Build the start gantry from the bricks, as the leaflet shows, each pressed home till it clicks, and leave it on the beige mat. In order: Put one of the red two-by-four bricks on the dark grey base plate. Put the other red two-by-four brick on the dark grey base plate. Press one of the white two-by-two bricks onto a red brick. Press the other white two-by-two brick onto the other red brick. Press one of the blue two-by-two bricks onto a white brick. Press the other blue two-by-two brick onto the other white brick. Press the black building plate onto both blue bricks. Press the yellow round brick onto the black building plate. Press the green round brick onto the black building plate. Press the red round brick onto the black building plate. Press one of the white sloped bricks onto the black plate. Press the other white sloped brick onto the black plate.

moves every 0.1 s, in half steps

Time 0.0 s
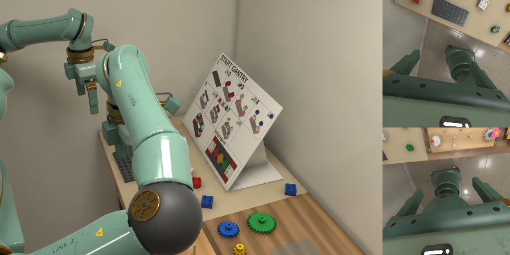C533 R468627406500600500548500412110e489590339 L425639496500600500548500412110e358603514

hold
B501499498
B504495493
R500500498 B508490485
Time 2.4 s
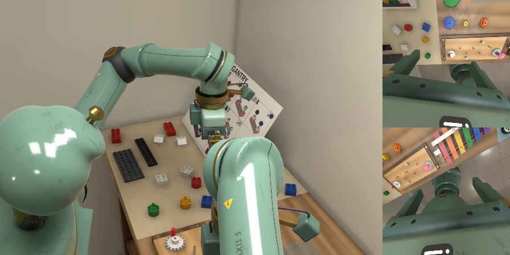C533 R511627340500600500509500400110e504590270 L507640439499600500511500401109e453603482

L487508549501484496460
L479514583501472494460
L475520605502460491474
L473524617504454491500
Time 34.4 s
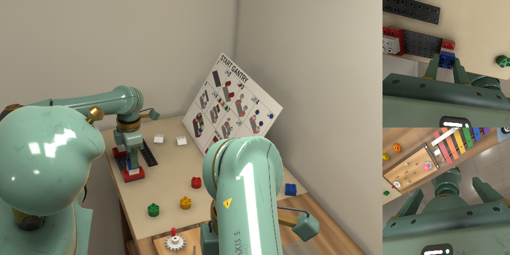C533 R511627340500600500510500400110e504590270 L452690494500600500538500408030e383641475

hold
hold
L500498498
L500486498
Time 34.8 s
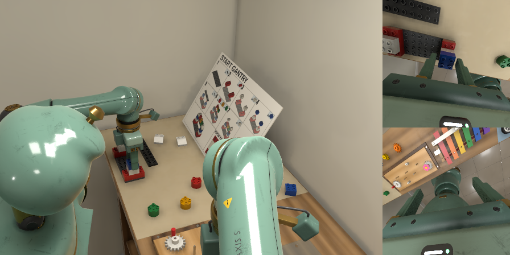C533 R511627340500600500510500400110e504590270 L452691494500600500538500408043e383642475

L500464500
L500442490500496498500e498474502
L501428471501488496500e491468498
L519436450503482493500e503466504
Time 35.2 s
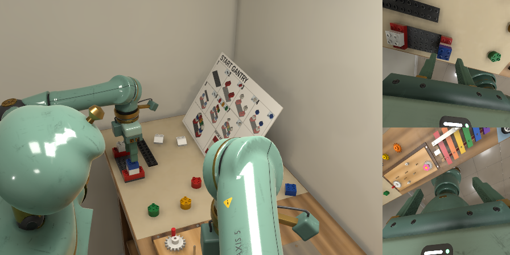C533 R511627340500600500510500400110e504590270 L453680492502600501542500409043e382636475

L552460433504478491500e526470519
L585484431504476491500e558476540
L605496441506474491500e587480553
L613502454506474491500e608486555
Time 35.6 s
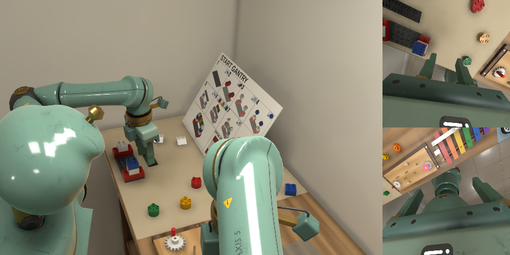C533 R511627340500600500510500400110e504589270 L468675479507600506557501418043e393631482

L617506461506474489500e619492547
L620508467506474489500
L621510473508474488500
L620510477508474490500
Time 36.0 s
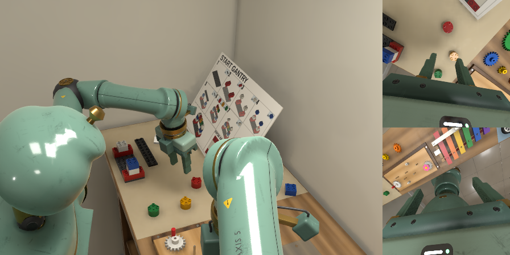C533 R511627340500600500510500400110e504590270 L493676472512598514572501430043e420630490

L621512481508474490500
L621514485510474490500
L622514489510474490500e621506483
L621516493511474492500
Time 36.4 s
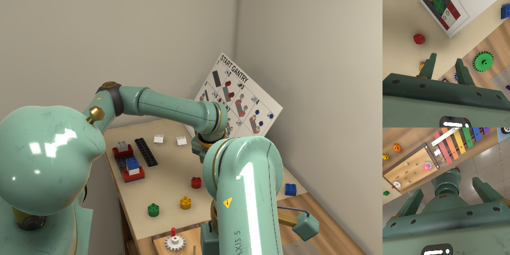C533 R511627340500600500510500400110e504590270 L518680469514597522584501445043e447632489

L620516499513474491500
L618520502513474491500
L619520506513476493500
L617524514513476493500
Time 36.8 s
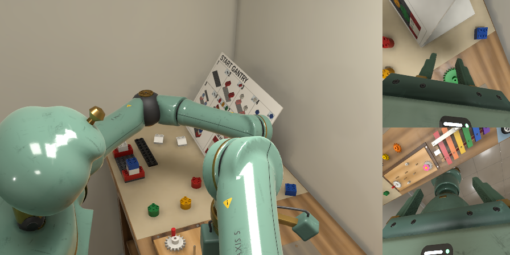C533 R511627340500600500510500400110e504590270 L544684469512594532593501462043e471634479

L614526521513474493500
L606530531513476493500
L593532539513478493500
L569530542511482494500
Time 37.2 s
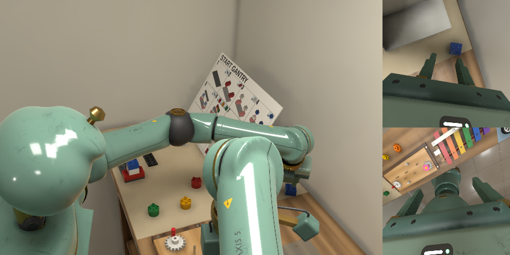C533 R511627340500600500510500400110e504590270 L566691475507591541598501480043e490638461

L539524535507490497500
L517516525506496497500
hold
hold
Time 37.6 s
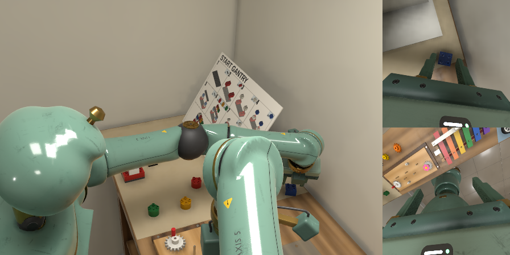C533 R511627340500600500510500400110e504590270 L571695480506589545599501485043e496640453

hold
hold
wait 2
L500498500
hold
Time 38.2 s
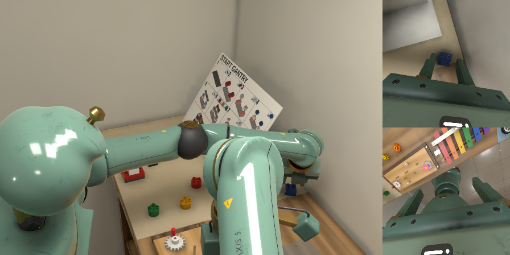C533 R511627340500600500510500400110e504590270 L571695480507589545599500485043e496640453

hold
L500498500
hold
L498500500
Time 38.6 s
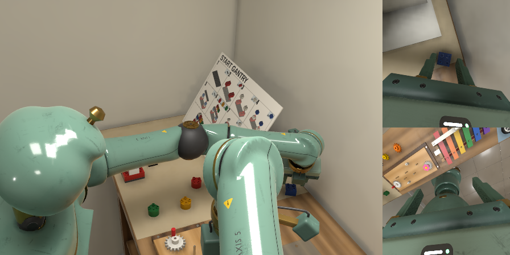C533 R511627340500600500510500400110e504590270 L572695480507589545599500485043e496640453

L495506505
L495516505
L496526503
L500528500
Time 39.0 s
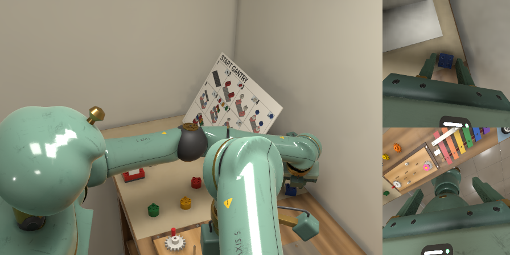C533 R511627340500600500510500400110e504590270 L571699481507589545599500485043e496641453

L500520500
L500510500500500500460
L498504500500500500460
L498500498500500500460
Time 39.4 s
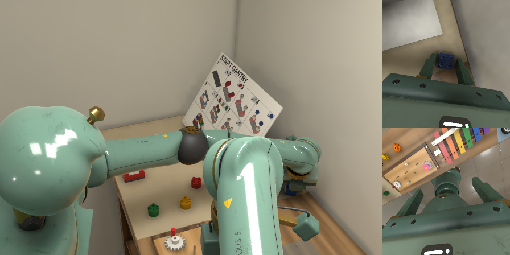C533 R511627340500600500510500400110e504590270 L571701481507589545599500485043e496643452

hold
L498498500
hold
L498498500500500500490
L498498500500500500490
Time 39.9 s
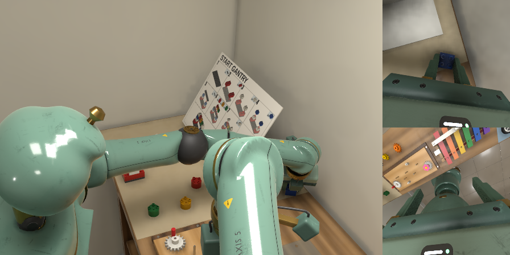C533 R511627340500600500510500400110e504590270 L571701481507589545599501485030e496643452

L495490497500500500490
L486474492
L466466480
L436466465500504500500e445480574
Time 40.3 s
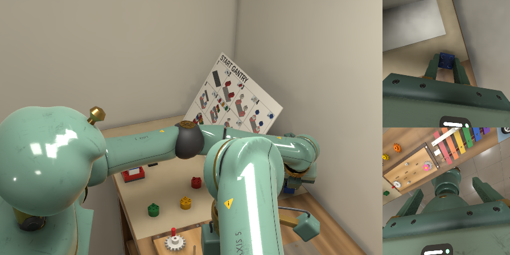C533 R511627340500600500510500400110e504590270 L568697479507589545599500484030e492641458

L413468458500508500500e428478583
L396468457498514502500e420478581
L387470461498520502500e414480573
L382470470498522502500
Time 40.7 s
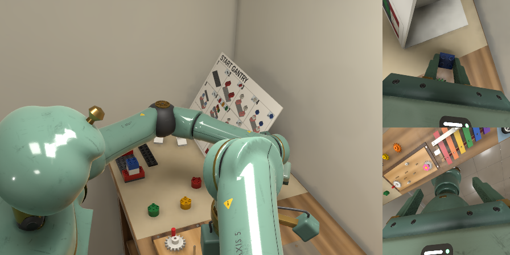C533 R511627340500600500510500400110e504590270 L548691470513589545596499474030e475637476

L380470478498522502500
L378470489499524504500
L380472499499524504500
L380472511500522502500
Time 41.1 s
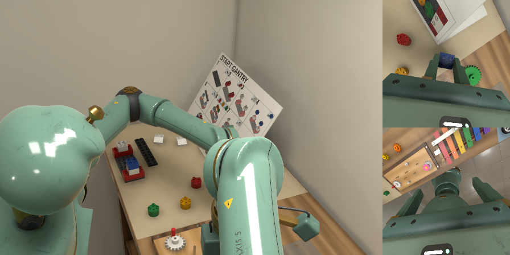C533 R511627340500600500510500400110e504590270 L523684467520589541590499457030e453633487

L379474519500522502500
L381478529500524502500
L383480537498524502500
L385482546500524502500e325494478
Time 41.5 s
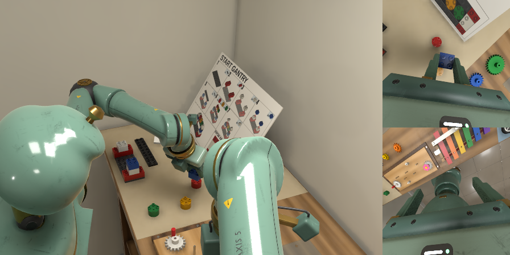C533 R511627340500600500510500400110e504590270 L498679473527589537582500442030e422630491

L388484554500524502500e318500455
L393488559500524500500e330514433
L396490565500524502500e344528418
L400492572500522500500e371540411
